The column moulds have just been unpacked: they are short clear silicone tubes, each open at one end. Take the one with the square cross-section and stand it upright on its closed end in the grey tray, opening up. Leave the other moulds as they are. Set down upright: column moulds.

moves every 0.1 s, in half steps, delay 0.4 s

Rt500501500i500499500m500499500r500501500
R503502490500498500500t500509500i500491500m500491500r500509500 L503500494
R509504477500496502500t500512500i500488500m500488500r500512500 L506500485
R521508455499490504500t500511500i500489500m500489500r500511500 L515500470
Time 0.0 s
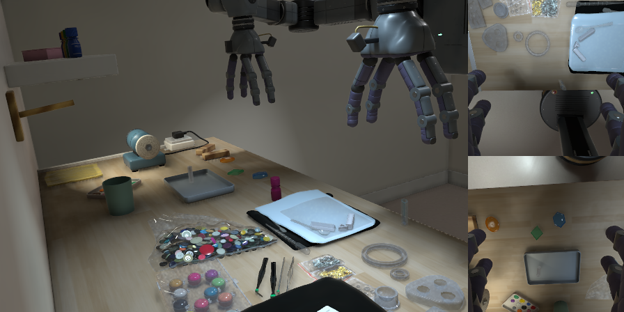C515 R508540556500600500541500409151t522413676i522587676m478587676r478413676e561488647 L567541431500600500459500591151t522588676i522412676m478412676r478588676e667489398

R531512430497484504500t500508499i500490499m500490499r500510499 L523500453
R537516412497482504500t500505500i500489500m500489500r500511500 L527500441
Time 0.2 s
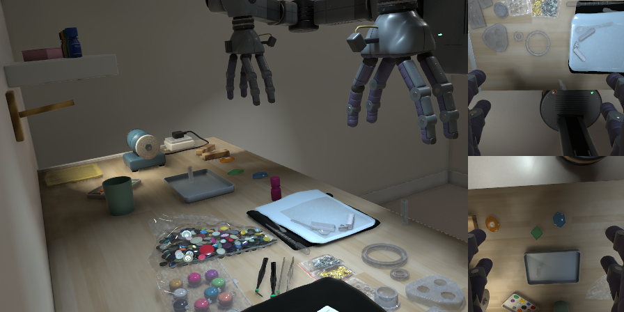C515 R508540556500600500541500409151t522413676i522586676m478586676r478414676e561488647 L567541431500600500459500591151t522588676i522412676m478412676r478588676e667489398

R540518407497480506500t500505500i500489500m500489500r500511500 L527500437
R542522405495478505500t500506500i500488500m500488500r500512500 L527500441
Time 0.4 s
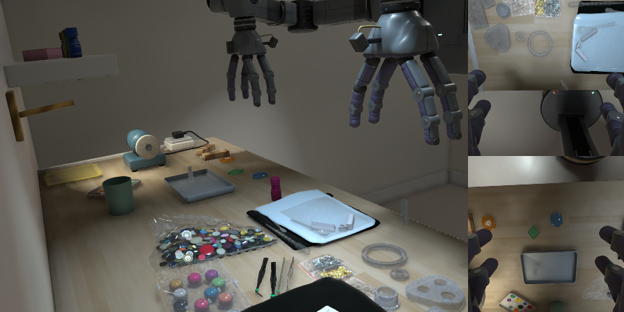C515 R509541553499600500543500410135t522423676i522577676m478577676r478423676e560488646 L568541429500600500459500591151t522588676i522412676m478412676r478588676e668489398

R540522407495478505500t500508500i500489500m500489500r500511500 L524500449
R540522409495480503500t500508500i500490500m500490500r500510500e472504441 L518498462
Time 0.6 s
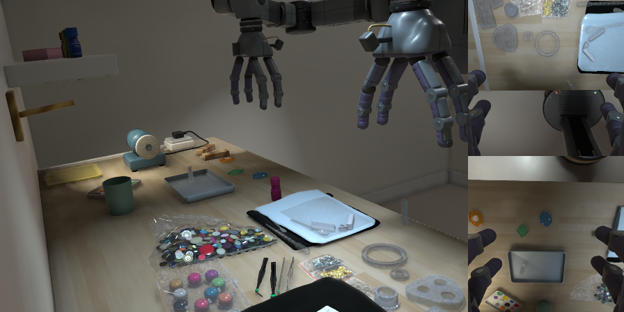C515 R513542544498600499549500413125t522428676i522571676m478571676r478429676e558489642 L571540423500600500459500591151t522588676i522412676m478412676r478588676e672489398

R540522407495480503500t500508500i500495500m500495500r500505500e475506440 L512498475
R540524407495480505500t500509500i500496500m500496500r500504500 L506500487
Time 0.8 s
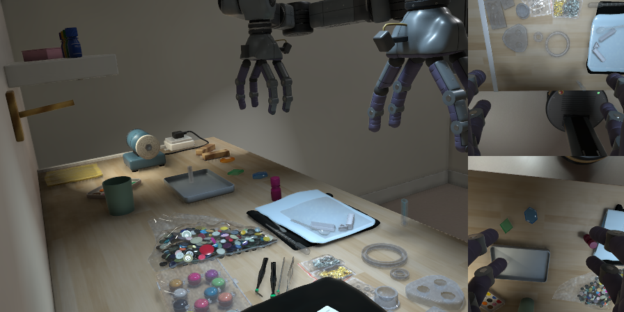C515 R517544533496600498556500417115t522430676i522564676m478564676r478435676e554491636 L574541416500600500459500591151t522588676i522412676m478412676r478588676e676489397

R542524407495480505500t500505500i500499500m500499500r500501500
R542526409495480503500t500503500i500488499m500488499r500512499
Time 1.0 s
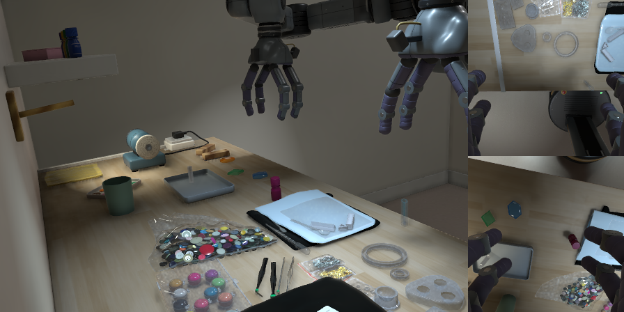C515 R522547523494600496563500422103t522435676i522557676m478557676r478442676e551492630 L576541411500600501459500591151t522588676i522412676m478412676r478588676e680488397

R540528409493478503500i500499500m500499500r500501500
R540530409493478505500t500503500i500497500m500497500r500503500
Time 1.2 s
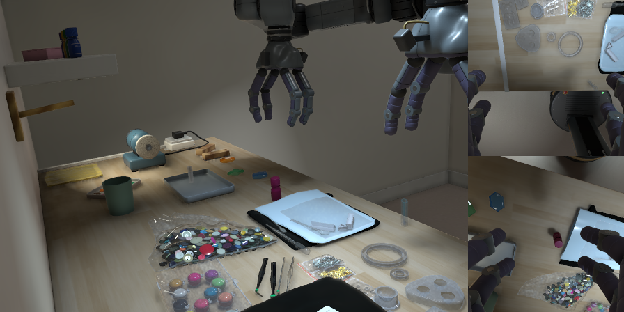C515 R526550512493600494569500427095t522440676i522554676m478554676r478446676e548493623 L577540409500600501459500591151t522588676i522412676m478412676r478588676e682488397

R539528411493480505500t500503500i500505500m500505500r500495500
R541530411493480503500
